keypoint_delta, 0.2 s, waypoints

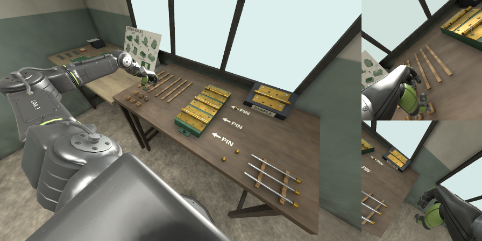R 477 200 32, 0 100 0, 60 0 80, 22, tips 15 28 124, 23 65 125, 6 65 125, -10 40 66, -21 39 59. L -169 417 593, 2 100 0, -60 1 -80, 16, tips 17 -25 107, 17 -69 107, 7 -43 74, -10 -40 66, -21 -39 60. Base. Head 37 50. Camera 1319, 0 77 64, 100 0 0

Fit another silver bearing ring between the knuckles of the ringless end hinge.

R500500500502500504497500496t500501500i500500501m500500500r500500500l501500500 L418521521502499493509499499t500500500i500500501m500500500r500500499l500500500 B500500500 E496499
